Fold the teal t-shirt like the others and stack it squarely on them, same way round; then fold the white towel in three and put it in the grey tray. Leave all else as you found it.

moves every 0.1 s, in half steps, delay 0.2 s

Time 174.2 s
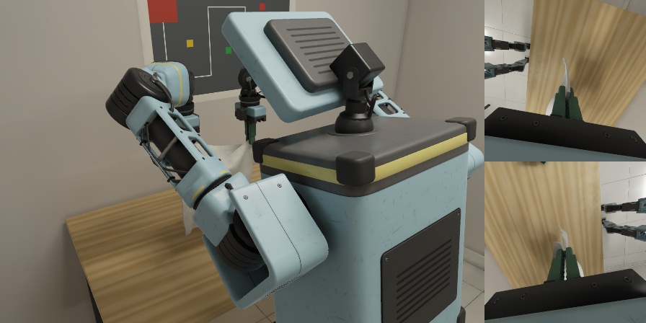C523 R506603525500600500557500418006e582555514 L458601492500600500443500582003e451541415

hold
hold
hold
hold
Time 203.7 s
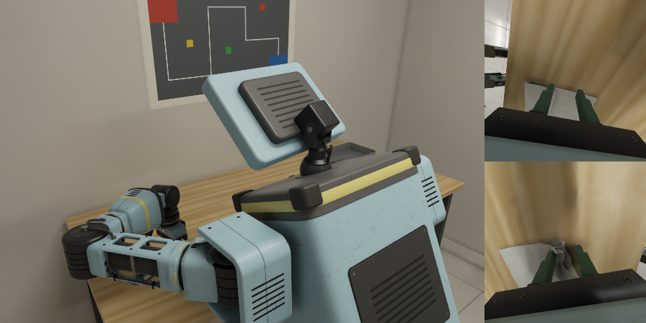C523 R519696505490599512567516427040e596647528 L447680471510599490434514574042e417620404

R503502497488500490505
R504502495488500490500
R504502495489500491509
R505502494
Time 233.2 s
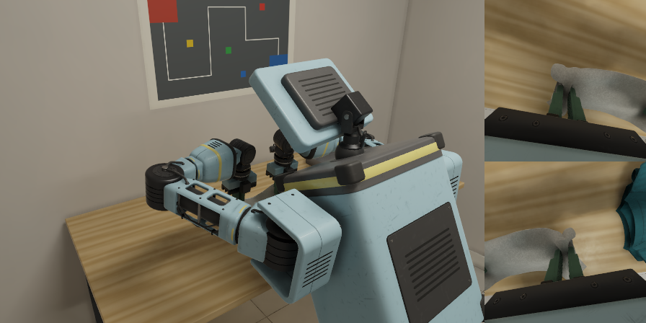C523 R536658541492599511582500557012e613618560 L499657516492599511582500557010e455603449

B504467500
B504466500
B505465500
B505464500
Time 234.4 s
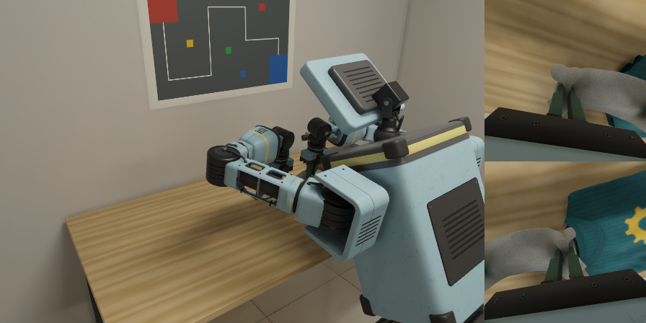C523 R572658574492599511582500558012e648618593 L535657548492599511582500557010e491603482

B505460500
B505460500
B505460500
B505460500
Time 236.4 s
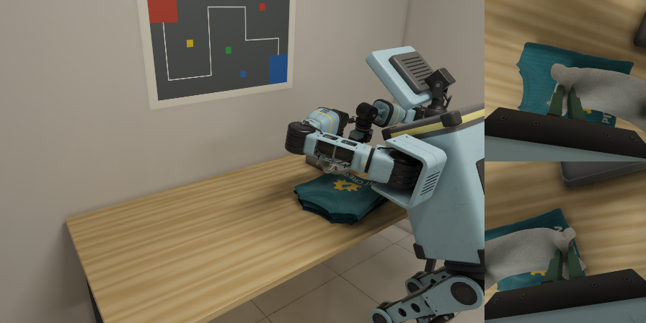C523 R635658633492599511582500558012e711618651 L598657607492599511582500557010e554603540

B504470500
B504471500
B504473501
B504474501
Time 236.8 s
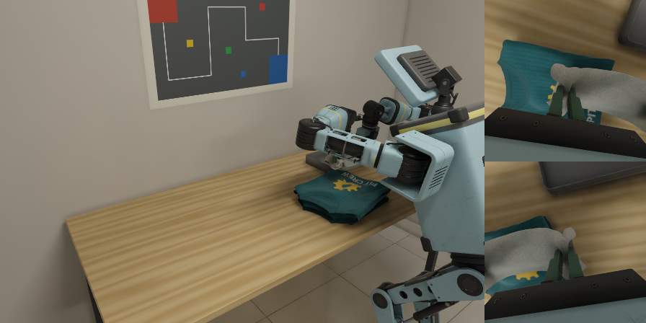C523 R644658641492599511582500558012e721618660 L606657615492599511582500557010e564603549

B503475500
B503476500
B503478500
B503479500
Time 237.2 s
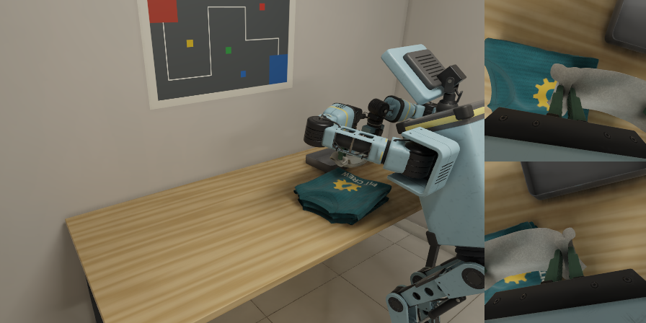C523 R653658649492599511582500558012e729618668 L616657623492599511582500558010e572603556

B503480500
B502482500
B502484500
B502485500
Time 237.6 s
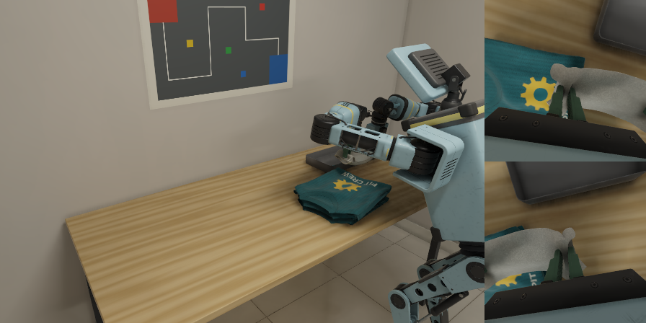C523 R659658655492599511582500558012e736618674 L622657629492599511582500558010e579603562

B502487500
B502488500
B501490500
B501491500
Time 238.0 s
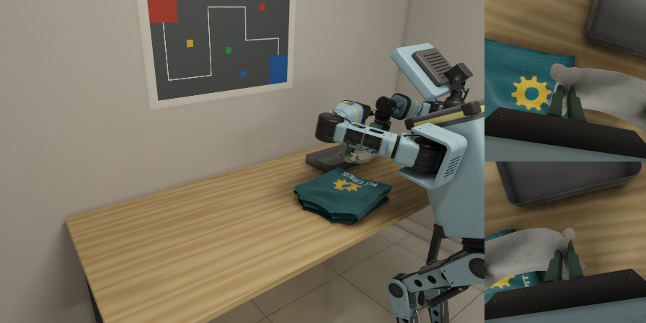C523 R664658660492599511582500558012e740618678 L627657634492599511582500558010e583603567

B501493500
B501495500
B500497500
B500498500
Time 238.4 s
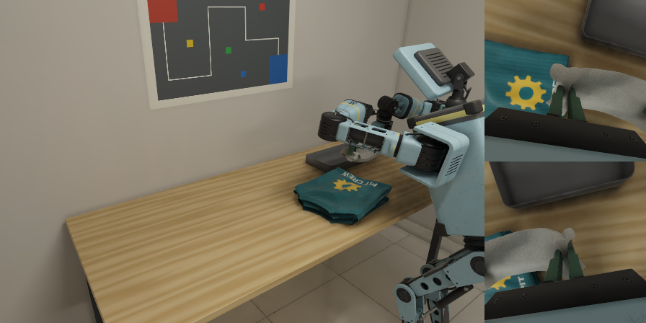C523 R666658662491599511582501558012e743618681 L629657636492599511582500558010e586603569

hold
hold
B500498500
B501497500
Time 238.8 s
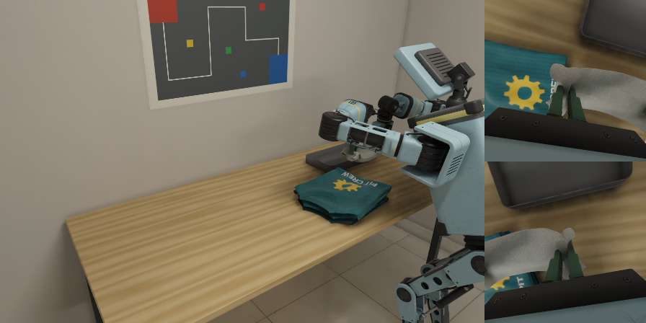C523 R667658662491599511582500558012e743618681 L630657636492599511582500558010e586603569

B501496500
B500496500
B500495500
B501494500
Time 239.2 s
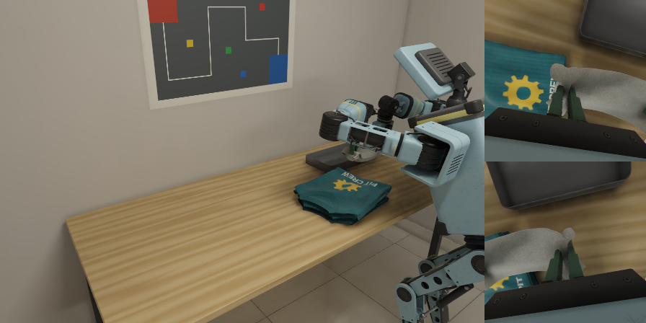C523 R668658663492599511582500558012e744618682 L630657637492599511582500558010e587603570

B501493500
B501492500
B501492500
B501492500
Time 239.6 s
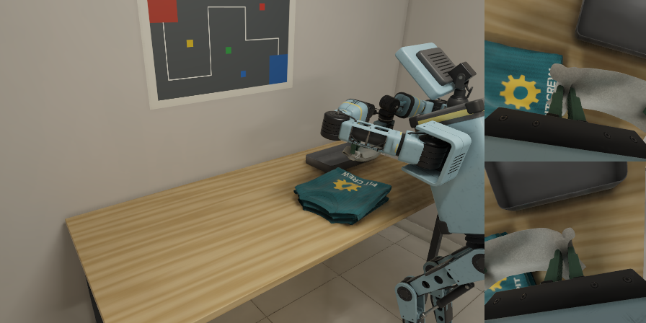C523 R670658665492599511582500558012e747618684 L633657639492599511582500558010e589603572

B501491500
B502490500
B502490500
B501490500
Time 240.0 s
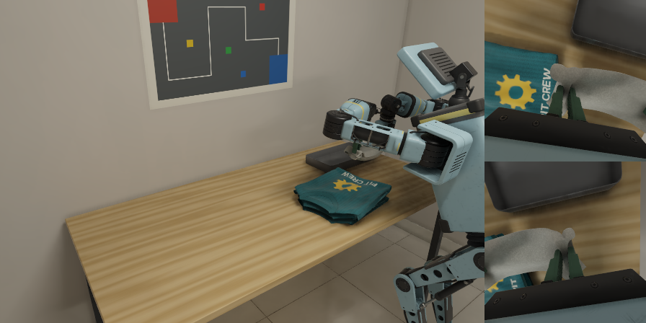C523 R673658667492599511582500558012e750618687 L635657641492599511582500558010e592603575

B501490500
B501490500
B501490500
B502489500
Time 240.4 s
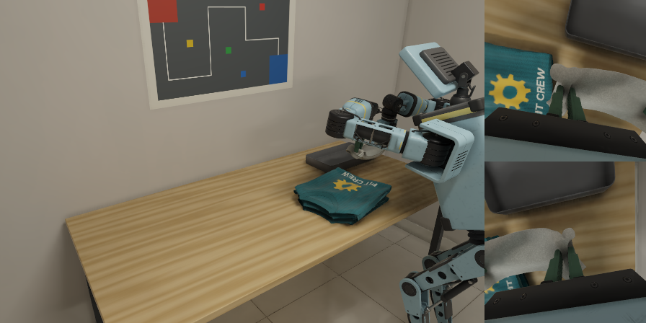C523 R677658671492599511582500558012e753618690 L639657645492599511582500558010e596603578

B502489500
B501490500
B501491500
B501491500
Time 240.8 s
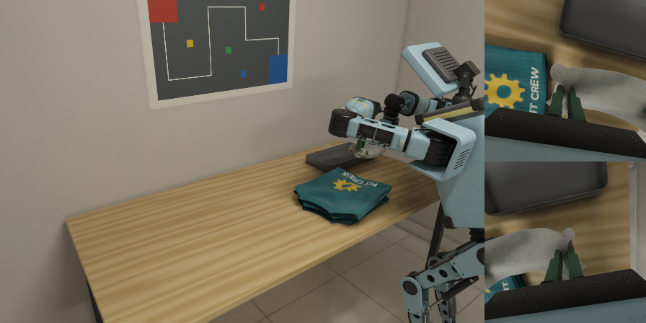C523 R680658674492599511582500558012e756618693 L642657648492599511582500558010e599603581

B501491500
B501491500
B501492500
B501493500
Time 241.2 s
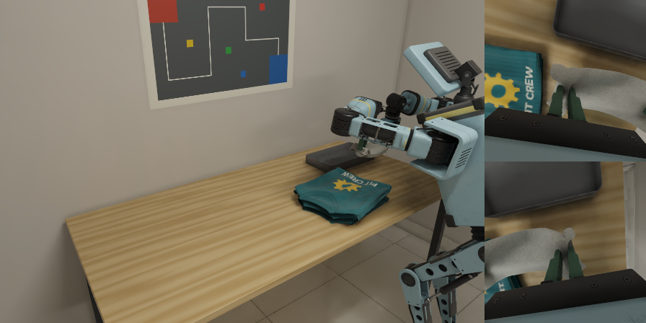C523 R683658677492599511582500558012e759618696 L645657651492599511582500558010e602603584

B501493500
B501494500
B501495500
B501496500
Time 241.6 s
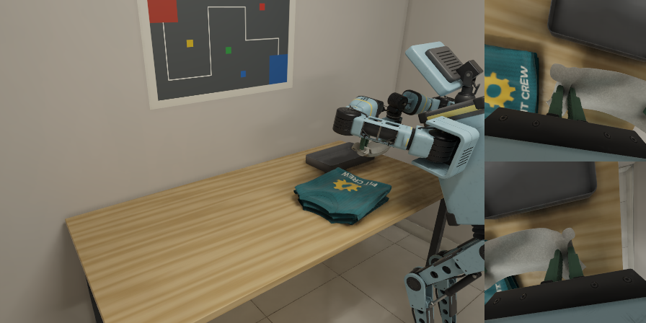C523 R685658679492599511582500558012e762618698 L648657653492599511582500558010e604603586

B501497500
B500497500
hold
hold
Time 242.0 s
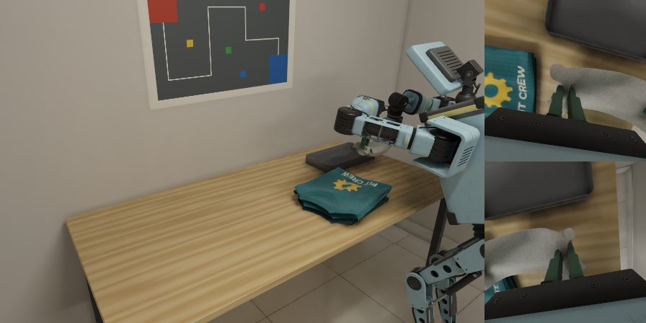C523 R686658680492599511582500558012e763618699 L649657654492599511582500558010e605603587

hold
hold
hold
hold
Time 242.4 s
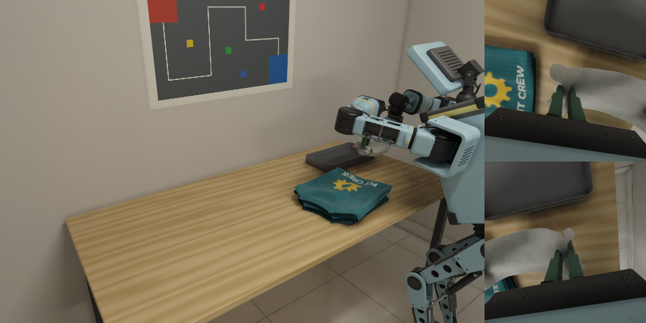C523 R686658680492599511582500558012e763618699 L649657654492599511582500558010e606603587

hold
hold
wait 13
R494500510 L494500510
R488500524 L488500524502500501500
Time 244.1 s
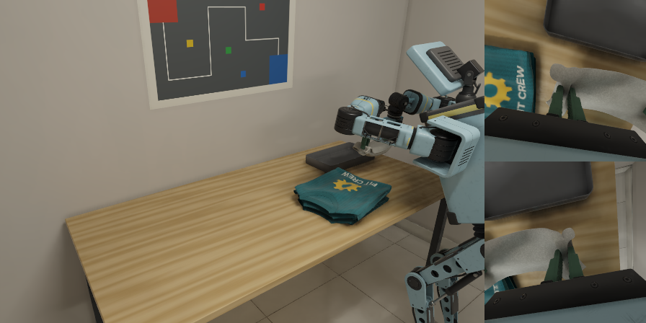C523 R686658680492599511582500558012e763618699 L649657655492599511582500558010e606603587

R481502534502500501500 L481502534
R478502544503502503500 L476502543502500501500
R474502549504502501500 L473504550503500503500
R471502552 L471504552
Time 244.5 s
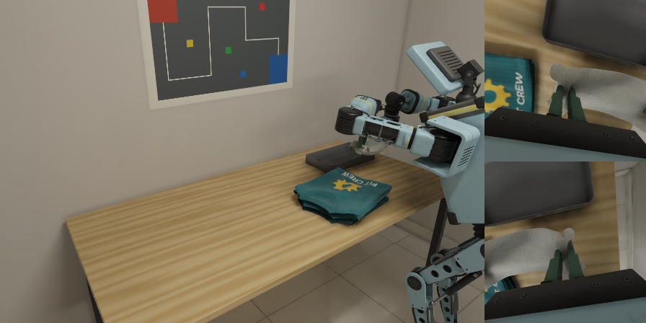C523 R683658687491599512582501557012e761618699 L645657661491599512582500558010e607604590

R469504552503500503500 L470506551503502503500
R470506551 L469506552506502502500e516500521
R471506549503502503500 L470506551
R471506549506502502500 L468506549503500503500
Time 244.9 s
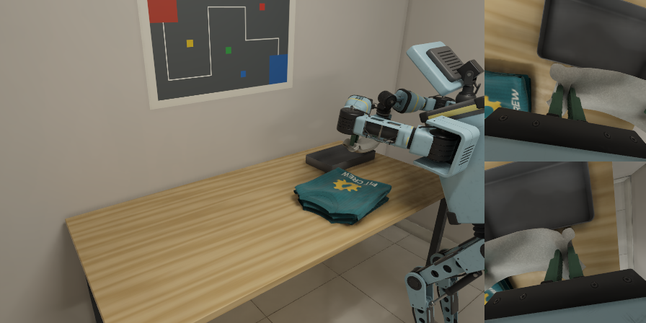C523 R676660699490599514582500557012e757618698 L639659673490599514582500557010e611605595

R470510548 L470510548503500503500
R468512546 L468512546503500503500
R471518546502500501500 L469518545
R471522546 L471522543
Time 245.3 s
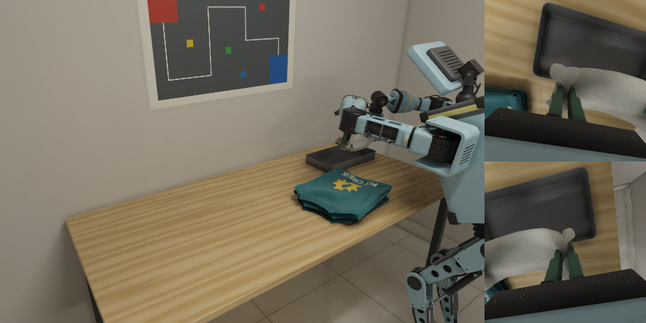C523 R669662709489598516582500557012e751618696 L632661683489598515582500557010e615607601

R469526545 L471526543502500501500
R469528542 L471528543503500503500
R472530539 L470530541
R474528536503500503500 L474530536
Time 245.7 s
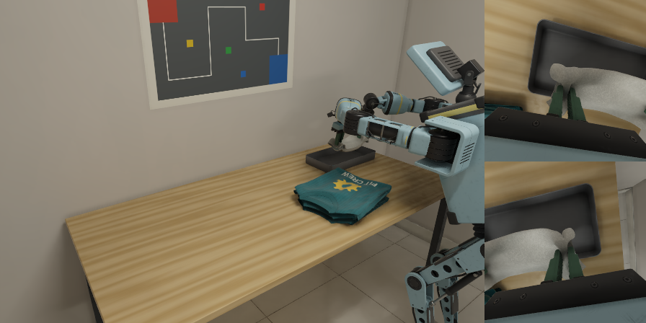C523 R662667719489598516582500557012e743619692 L625666693489598516582500557010e622612607

R481524528 L481524528502500501500
R486518520 L486518520
R492508509 L491508511
R497502503
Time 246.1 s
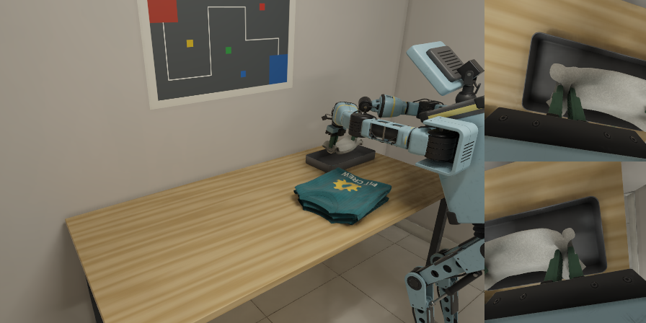C523 R658673726488598517582500557012e737621689 L620672700488598517582500557010e629616613

hold
hold
hold
R500508500 L500506500
R500516500 L501514498
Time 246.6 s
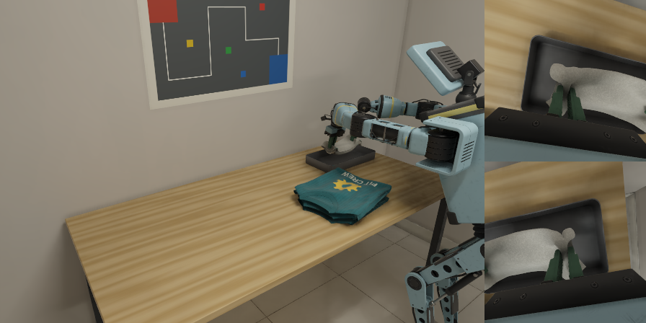C523 R658673726488598517582500557012e736621688 L620672700488598517582500557010e629616613

R501522498 L501524498
R501526498 L501528498
R501532498 L501530498e498508499
R500532497 L501530498
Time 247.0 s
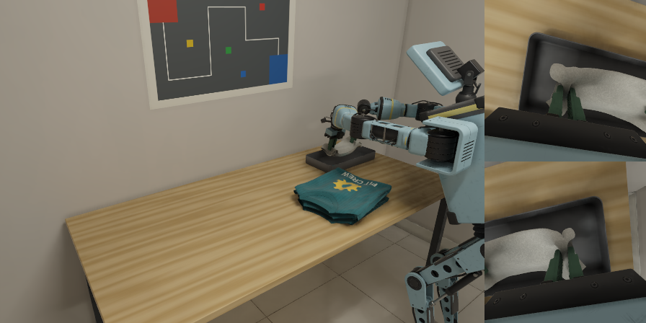C523 R658678726488598517582500557012e736623688 L620677700488598517582500557010e629619613

R500530497 L501530498
R501530498 L501530498
R501532498 L501532498
R500530500500502500500 L501530498502500501500
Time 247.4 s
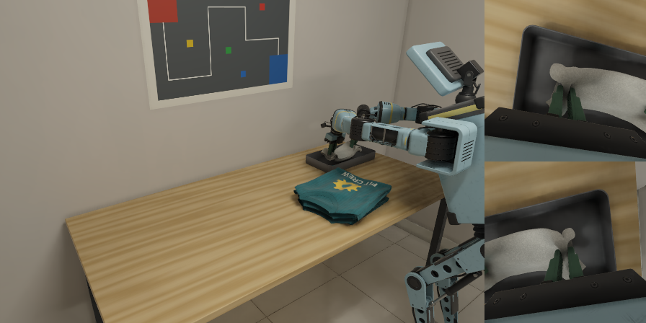C523 R658685725488598517582500557012e736627688 L621684699488598517582500557010e629621613

R500530500 L501530498
R501530498 L500528497
R501524498 L501524498
R501516498 L501518498
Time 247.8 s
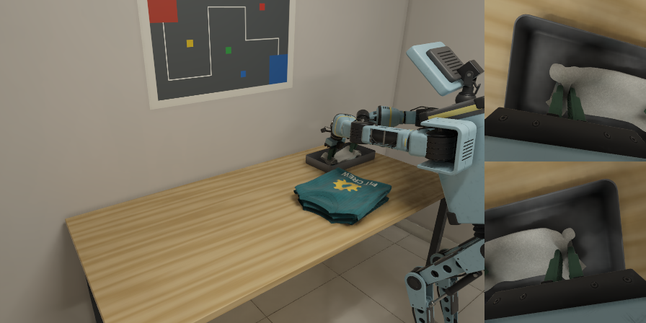C523 R658692725488598517582500557012e736630687 L621690699488598517582500557010e630625613

R500510500 L500510500
R500504500
hold
hold
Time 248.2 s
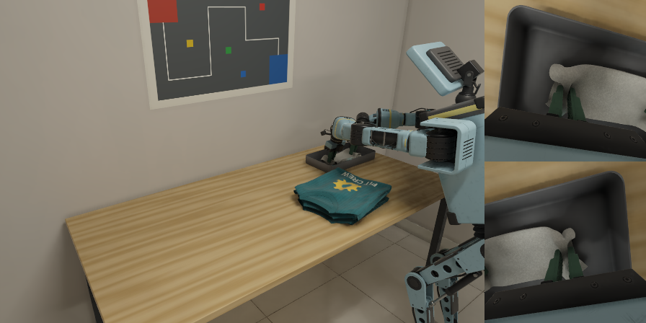C523 R658694725488598517582500557012e736632686 L621693699488598517582500557010e630626613

hold
R500502500
R500504500 L500502500
R499504502 L500504500
R499504502
hold
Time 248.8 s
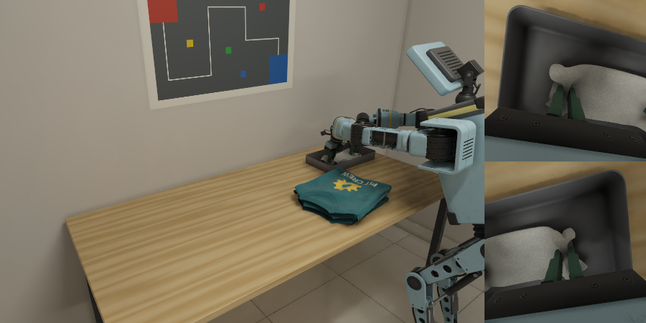C523 R658694725488598517582500557012e735632686 L621693699488598517582500557010e630627613

L500502503
R500502500 L500504503
hold
R499504502
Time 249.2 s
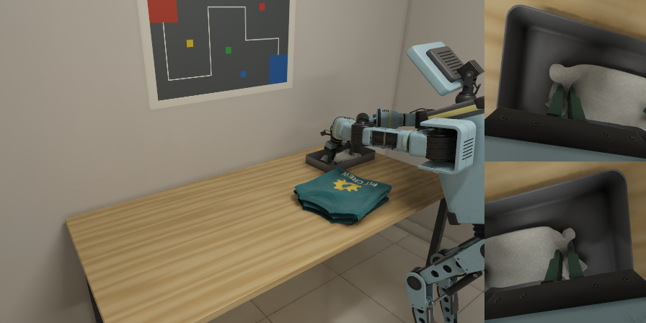C523 R658695725488598517582500557012e735632686 L621693699488598517582500557010e631627614

R499504502500500500510 L500502500500500500510
R500502500500500500504 L498502499500500500506
hold
R502498501 L500498500
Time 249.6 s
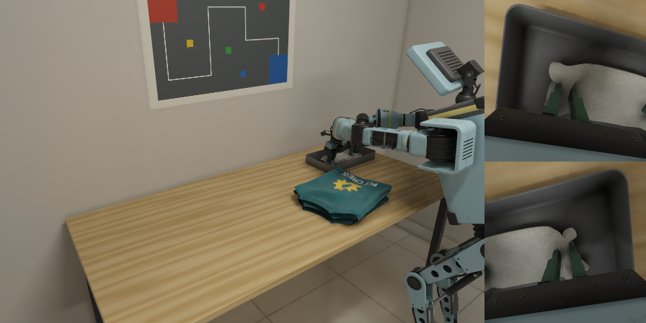C523 R658695725488598517582500557022e735632686 L621694699488598517582500557018e631627613

L500498500500500500497
hold
hold
hold
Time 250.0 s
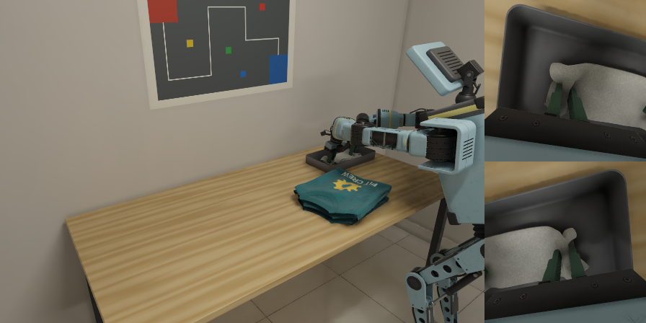C523 R658695725488598517582500557017e735632686 L621693699488598517582500557015e630627613

L500502500
L500504500
hold
L499502502
L499504502
hold
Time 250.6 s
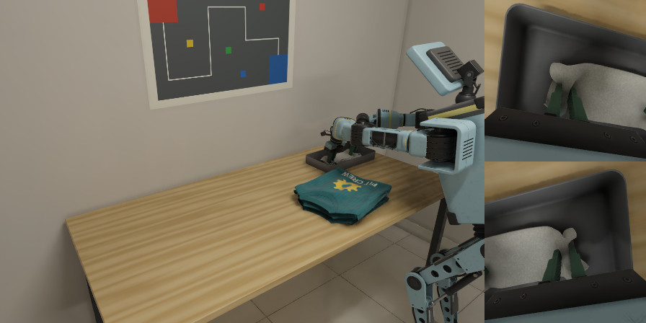C523 R658695725488598517582500557017e735632686 L621694699488598517582500557015e631627613

hold
hold
L500504500
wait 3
L499504502
hold
L500504500
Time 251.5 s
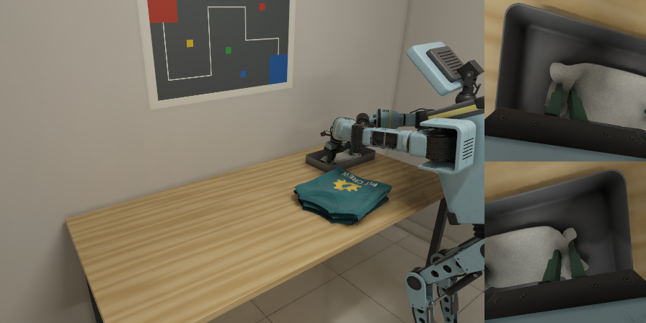C523 R658695725488598517582500557017e735632686 L621694699488598517582500557015e631627614

hold
hold
hold
hold
L500506500
hold
L500504500
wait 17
L500506500
hold
L500504500
R500500500500500500503 L500504500500500500505
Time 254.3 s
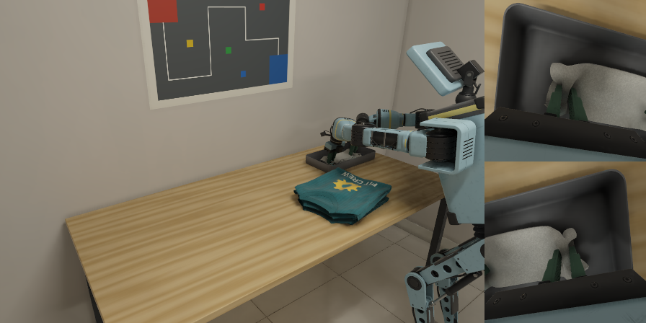C523 R658695725488598517582500557017e735632686 L621694699488598517582500557015e631627614

R500498500 L498504499
R503496503500500500504 L497504497500500500505
R505498504 L494504498
R505502504500500500504 L494504498498500499504
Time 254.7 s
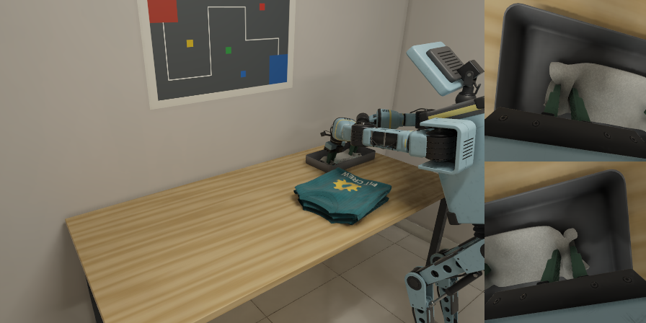C523 R659694725488598517582500557024e736632687 L620694699488598518582500557024e631627613

R503506503 L494506495
R503506503500500500504 L495506496500498500504
R502506504 L495504496
R502504504500500500504 L495504496500500500504
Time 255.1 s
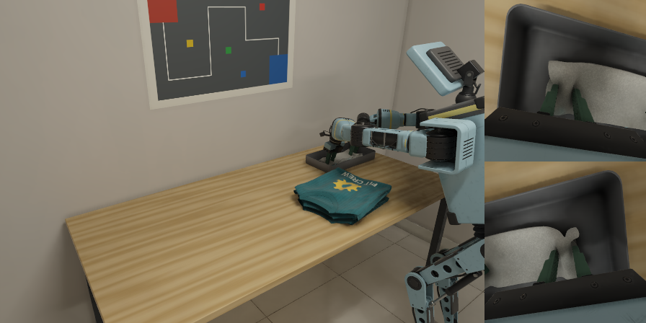C523 R659695726488598517582500557032e737632687 L619694699488598518582500557032e630628613

R503504503 L493506496
R503504503500500500504 L494504498500500500504
R503504503 L494504495
R503504503500500500504 L495504496499500502504
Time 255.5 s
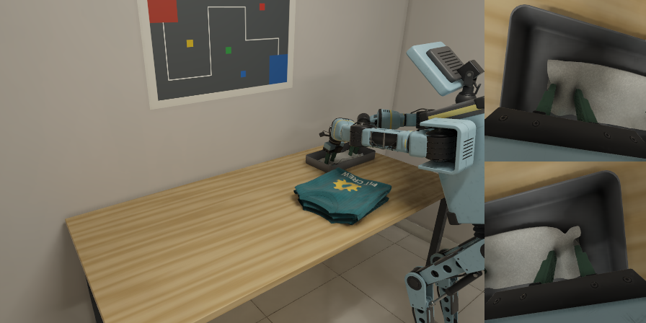C523 R660695727488598517582500557040e737632687 L619694698488598518582499557040e629628612

R505504504 L494506498
R505504504500500500504 L497504497498500499504
R505504504 L495504496
R502504504498500499504 L495506496500500500504
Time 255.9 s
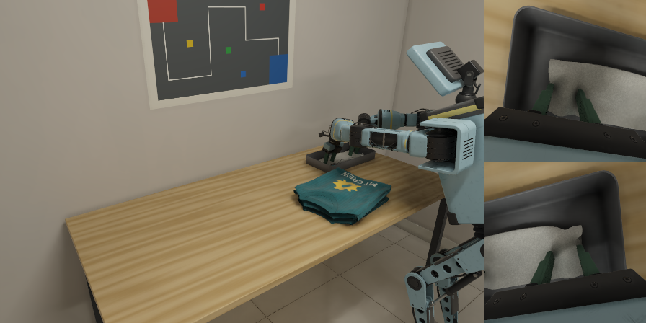C523 R661696727488598517582500557048e738633688 L618694697488598518582499557048e628628612

R505504504 L494504498
R505504504500500500505 L494504498499500502504
L494504495
R505504504 L495506496
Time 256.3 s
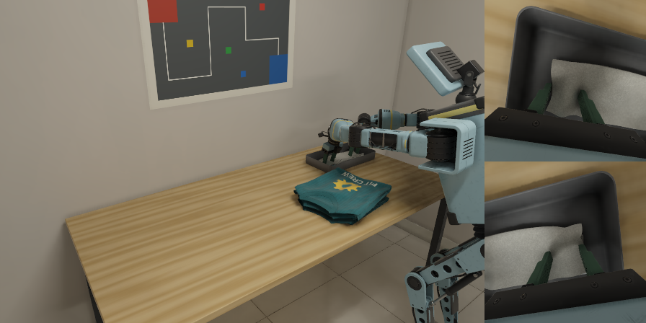C523 R662696728488598517582501557056e738633688 L617694697488598518582500557056e628628611

hold
hold
L497504497
hold
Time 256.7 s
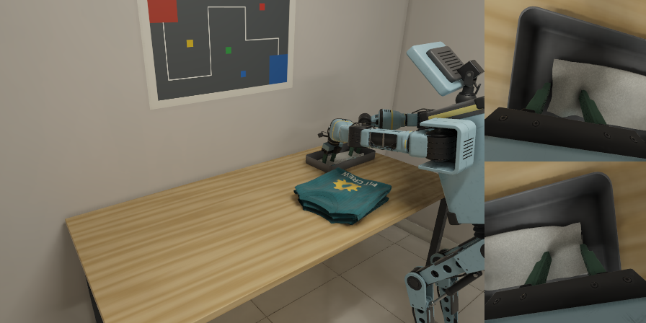C523 R662696728488598517582501557056e739633688 L617695697488598518582499557056e627628611

hold
hold
R502492501501500498500 L498494499
R502480501 L498480499
R500466500 L498466499
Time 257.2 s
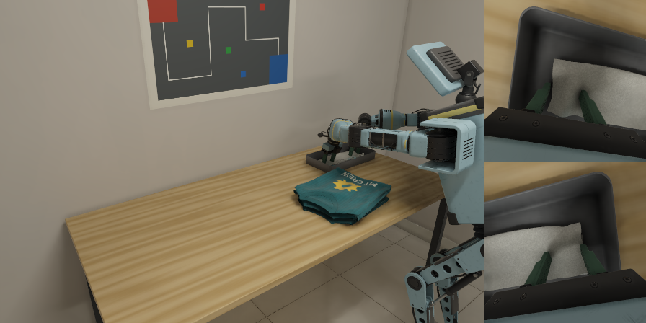C523 R662695728488598517582500557056e739632688 L617694696488598518582500557056e627627611

R501454498500500500503 L500454497499500502503
R503450497500498500503 L501450496
R505452497503498500506 L500452494500500500506
R507454495504500501500 L501454493503500503500
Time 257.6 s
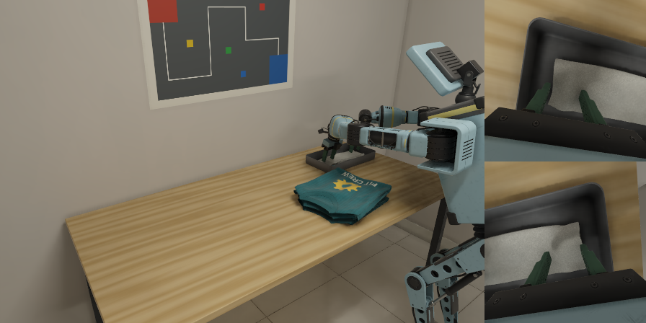C523 R663686728488598517582500557059e741628690 L617685696487598517582501557059e624623610

R508452494505500504506 L503454490505500504506
R512454489505500504500 L505454485506500502500e473468479
R515454486506500505506 L506456484506500502506
R516456485506500505500 L508456481505500504500
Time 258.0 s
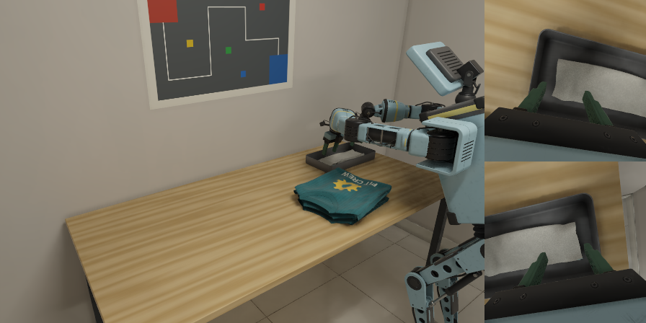C523 R664677727486597520582499557071e746624694 L617676694485597520582501557071e619616605

R519460484505500504503 L510458479505500504503
R515466486503500503500 L508466481504500501500
R511474491503500500500 L506476484503500500500
R505488494 L504488493502500501500
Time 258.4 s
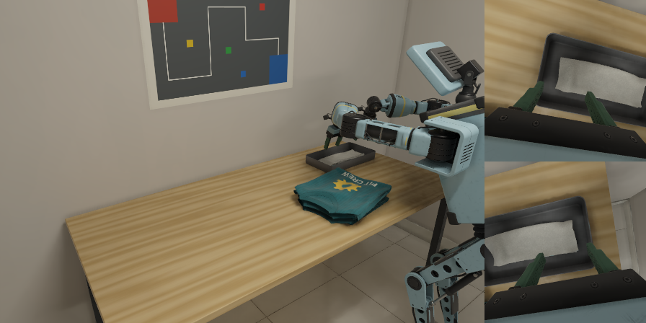C523 R668667723483595525582500557080e753620696 L619666690483596524582501557080e614611600

R501498498500500500500
hold
hold
R512494492500500500503 L500494484498500499503
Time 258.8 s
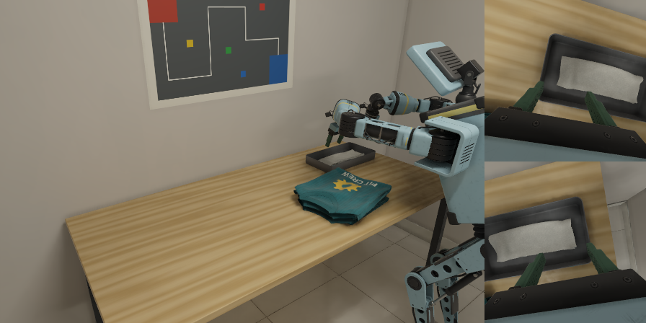C523 R669665722483595526582499557080e754619697 L619664688482595525582501557080e613611599

R526488485500500500506 L500488469498500499506
R539482479498500499500 L501482453
R548478472497500497504 L503480442498500499504
R553474469 L502476436e468478449
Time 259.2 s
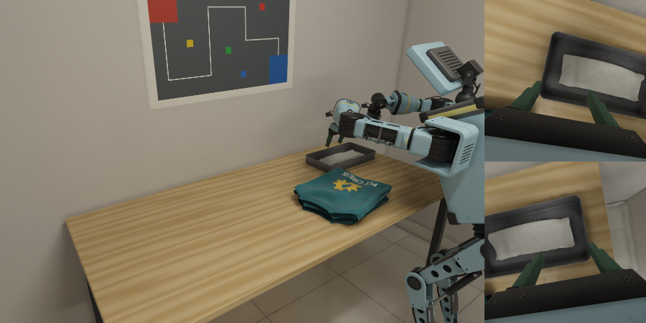C523 R674662720483595525582499557086e760619698 L620662682482595525582501557086e609609594

R556474469497500500503 L502474430497500497503
R559474469 L502474430
R559476469497502497504 L503476429497500497504
R557474467 L502474430497500497500
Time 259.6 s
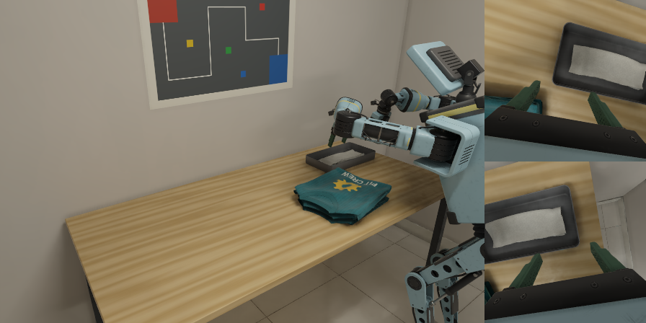C523 R685657714483596524582500557093e772617700 L620657669483596524582500557093e602605582

R556474466497500497504 L502474430497500497504
R557474467 L503474429
R559474469497500497504 L502474430497500497504
R557474467 L502474430e487484444
